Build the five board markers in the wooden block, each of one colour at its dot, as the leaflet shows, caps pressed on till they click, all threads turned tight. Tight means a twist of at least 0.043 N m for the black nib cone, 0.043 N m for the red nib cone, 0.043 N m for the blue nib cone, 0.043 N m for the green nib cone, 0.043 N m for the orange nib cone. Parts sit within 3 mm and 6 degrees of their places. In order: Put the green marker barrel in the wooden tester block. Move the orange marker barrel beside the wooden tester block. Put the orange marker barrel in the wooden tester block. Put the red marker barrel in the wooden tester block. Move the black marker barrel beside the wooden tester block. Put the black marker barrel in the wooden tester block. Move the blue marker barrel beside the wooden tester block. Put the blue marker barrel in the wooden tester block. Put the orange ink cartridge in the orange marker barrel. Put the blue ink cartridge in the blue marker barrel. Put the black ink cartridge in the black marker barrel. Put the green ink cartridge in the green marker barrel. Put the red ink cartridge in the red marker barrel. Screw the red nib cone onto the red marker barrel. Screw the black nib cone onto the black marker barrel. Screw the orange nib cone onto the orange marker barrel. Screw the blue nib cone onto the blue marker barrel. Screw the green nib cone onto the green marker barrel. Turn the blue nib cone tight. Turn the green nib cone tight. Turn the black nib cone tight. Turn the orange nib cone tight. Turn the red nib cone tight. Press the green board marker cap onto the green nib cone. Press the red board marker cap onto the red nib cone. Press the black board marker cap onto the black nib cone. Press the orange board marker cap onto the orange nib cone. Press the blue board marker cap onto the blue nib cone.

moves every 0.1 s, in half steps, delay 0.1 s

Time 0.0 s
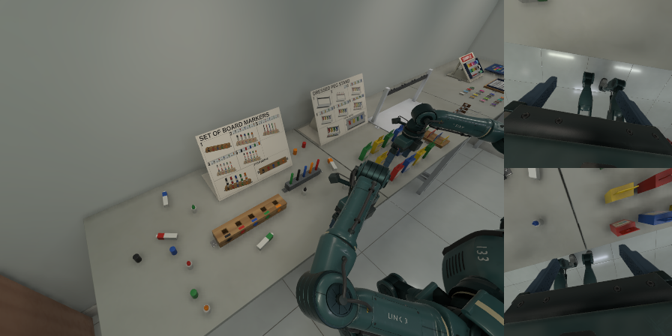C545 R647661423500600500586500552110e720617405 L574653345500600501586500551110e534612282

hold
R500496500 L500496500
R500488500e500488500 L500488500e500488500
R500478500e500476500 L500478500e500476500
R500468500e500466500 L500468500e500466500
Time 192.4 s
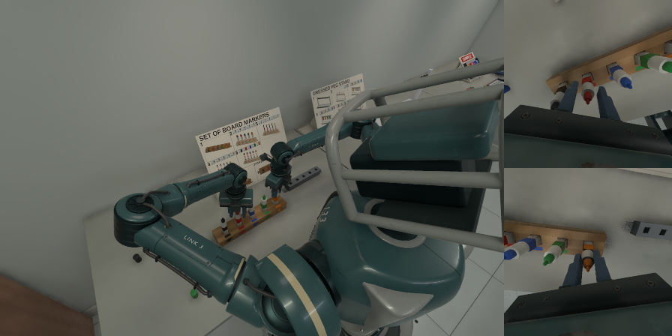C545 R523679391499600499558501582021e594611418 L488678367500600501600500499036e445597311

R500500500500550500500e498494500
R500500500500580500500
R500500500500602500500
R500500500500614500500
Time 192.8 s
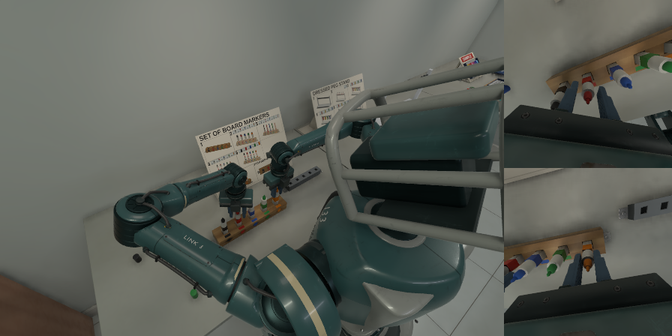C545 R523679391499600499586501551021e594611418 L488678367500600501600500499036e445596311

R500500500500618500500
R500500500500616500500 L500500500500500500483
R500500500500616500500
R500500500500618500500e500500500 L500500500500518500500
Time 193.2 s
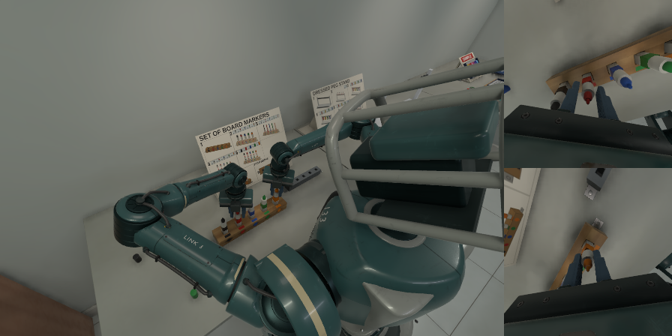C545 R523679391500600499595500469021e594612418 L488678367501600501600500499027e445596311

R500500500500616500500 L500500500500548500500
R500502500500616500500 L500500500500578500500
R500502500500618500500 L500500500500600500500
R500500500500616500500e500500500 L500500500500608500500e500504498
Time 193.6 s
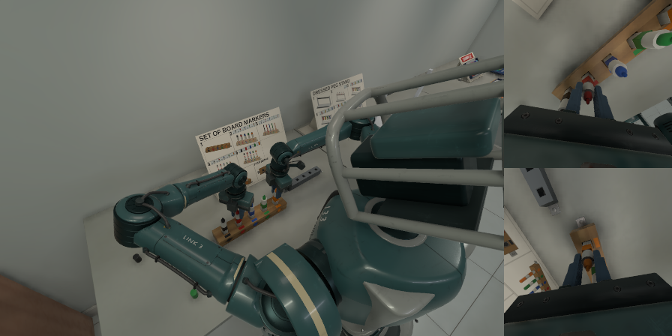C545 R523679391500600499538499408021e594613418 L488678367501600501591500458021e444597311

R500500500500616500500 L500500500500612500500
R500500500500616500500 L500500500500614500500
R500500500500616500500 L500500500500612500500e500500500
R500502500500616500500 L500500500500612500500
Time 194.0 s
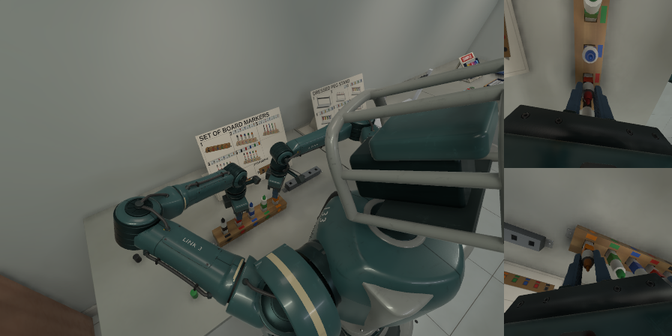C545 R523679391500600499456499410021e594614418 L488678367501600500531500405021e444599310

R500500500500618500500 L500500500500614500500
R498500500500618500500 L500500500500614500500e498506498
R498500500500616500500 L500500500500614500500
R500500500500616500500e500500500 L500500500500612500500e500500500
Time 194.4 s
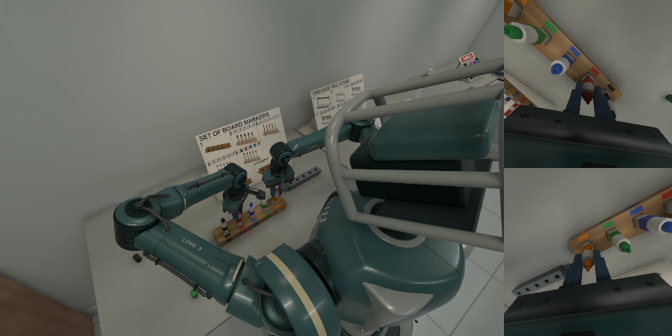C545 R523679391500600499403500474021e594615418 L488678367501600500452501413021e444599310

R500502500500618500500 L498502500500614500500
R500500500500610500500 L498500500500614500500
R500500502500596500500 L500500500500614500500e500500500
R500500502500568500500 L500500500500606500500
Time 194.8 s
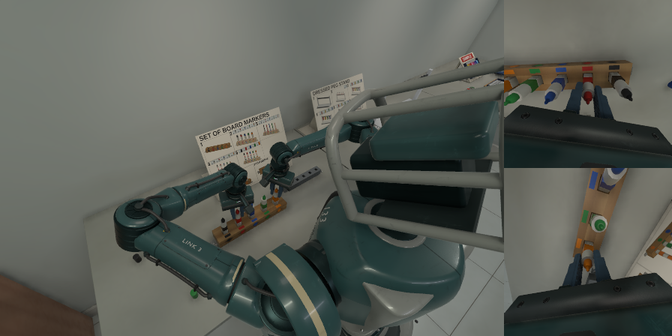C545 R523679391500600499415500553021e594616418 L488678367500600500403500477021e444600310

R500500500500532500500 L500500500500592500500
R500500500500490500509 L500500500500564498500
R500500500500450500500 L500500500500530498500
R500500500500418500500 L500500500500490500509
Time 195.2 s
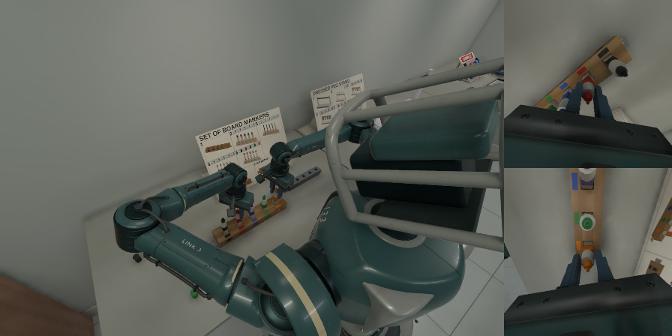C545 R523679391500600499423500563030e594616418 L488678367501600500406501534021e443601310

R500500500500398500500 L500500500500452500500e502490502
R500500500500388500500 L500500500500422500500
R500500500500384500500e502490502 L500500500500400500500
R500500498500384500500 L500500500500392500500
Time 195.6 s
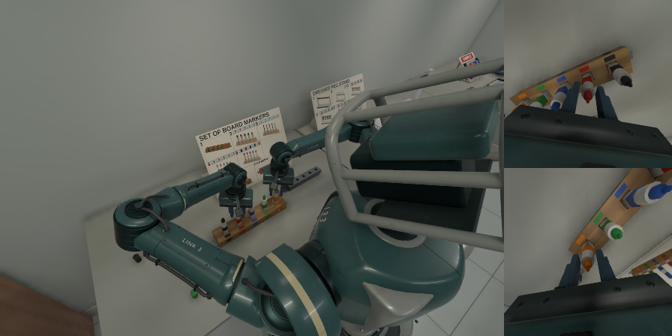C545 R523679391500600499400500494030e594616418 L488678367501600500400501495030e444600310

R500500498500382500500 L500500500500386500500
R500500500500384500500 L500500500500386500500e502492502
R500500502500384500500 L500500500498388500500
R500500500500382500500 L500500500498386500500
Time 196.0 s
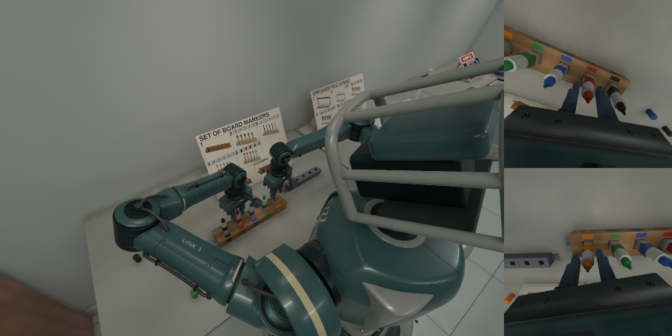C545 R523679391500600499440499420030e594614418 L488678367501600501437501423030e444599310

R500500500500384500500 L500500500500388500500
R500500500500382500500e500490500 L500500500500386502500e503494504
R500500500500386500500 L500500500500388502500
R500500500500384500500 L500500500500388500500e502492502
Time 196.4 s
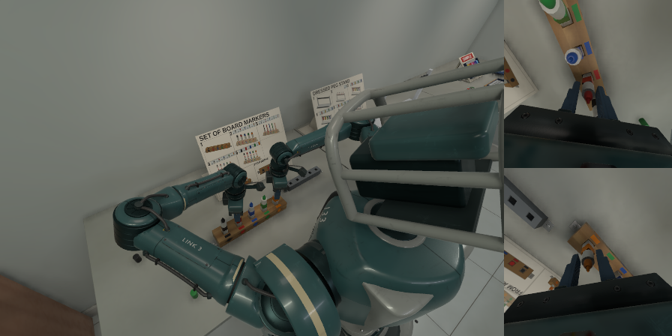C545 R523679391500600500520500402030e593613418 L488678367500600501514501401030e444599310

R500500500500382500500 L500500500500388500500
R500500500500384500500 L500500500500388500500
R500500500500382500500 L502500500500386500500e503494504
R500500500500382500500 L500500500500392500500
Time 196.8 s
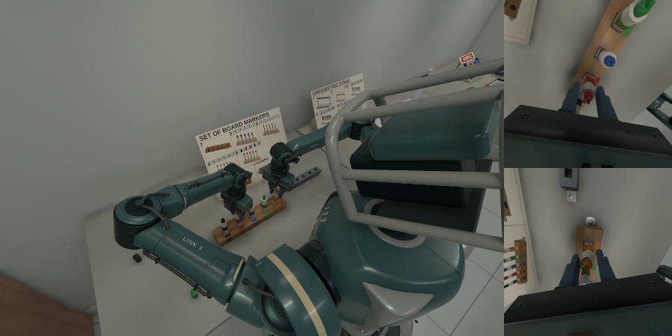C545 R523679391500600500587500451030e593612418 L488678367500600501582500443030e444598310

R500500500500384500500 L500500500500408500500
R500500500500382500500 L500500500500434500489
R500500500500382500500 L500500500500468500500
R500500500500390500500e498490500 L500500500500508500500
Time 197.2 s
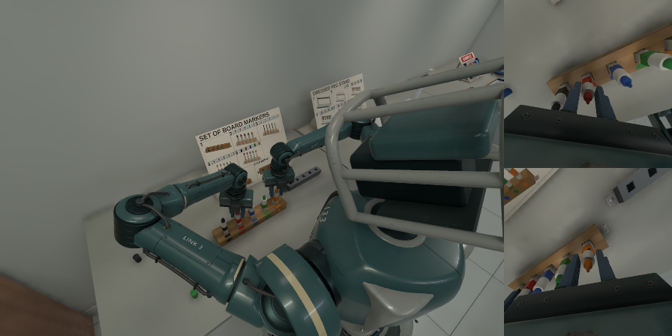C545 R523679391499600499594501534030e594612418 L488678367500600501600500498022e444597311

R500500500502406500500 L500500500500548498500e500496498
R500500500502432500489 L500500500500580498500
R500500500500468500500 L500500500500600500500
R500500500500510500500 L500500500500608500500e500506502
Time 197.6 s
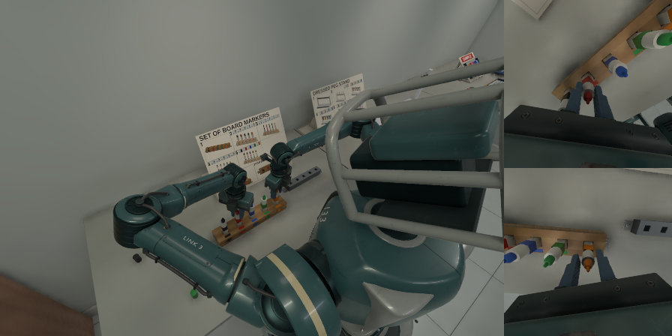C545 R523679391499600500558501581026e593610418 L488678367501600501591499459021e444597310

R500500500500550500500 L500500500500612500500
R500500500500582500500 L500500500500614500500e500502500
R500500500500602500500 L500502500500614500500
R500500500500612500500 L500500500500614500500e500502500
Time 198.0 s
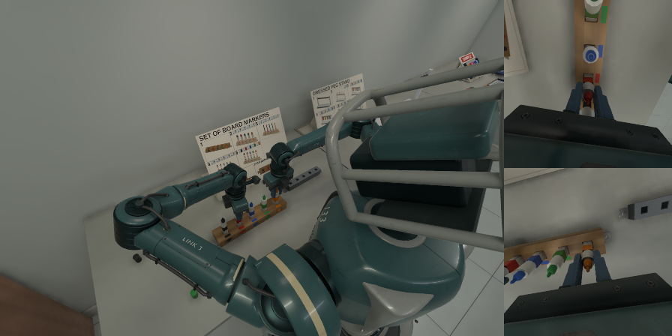C545 R523679391499600500586501550021e593611418 L488678367501600500532500405021e444598310

R500500500498616500500 L500500500500612500500
R500500500498616500500 L500500500500612500500e500504502
R500500500500618500500 L500500500500614500500
R500500500500618500500 L500502500500614500500e497500496
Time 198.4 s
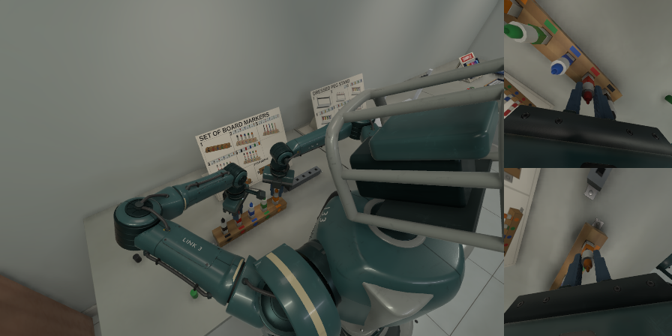C545 R523679391500600499595500469021e593612418 L488678367501600500452500412021e444599310

R500500500500618500500 L500502500502614500500
R500500500500616500500e500502500 L500500500500612500500
R500500500500616500500 L500500500500612500500
R500500500500616500500 L500502500500604500500e500500500
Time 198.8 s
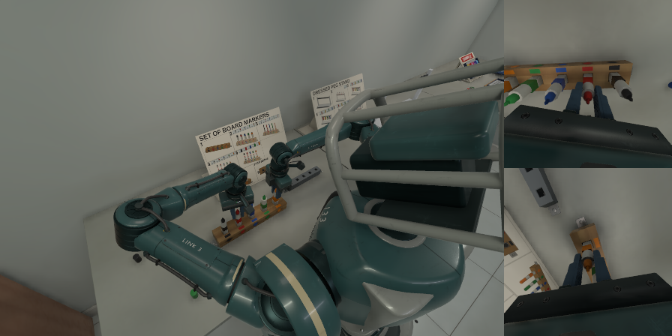C545 R523679391500600499539499408021e593613418 L488678367500600500403500476021e444600310

R500500500500618500500 L500500500500594498500
R500500500500616500500e500500500 L500500500500566500500
R500500500500616502500 L500502500500532500500
R500500500500616502500
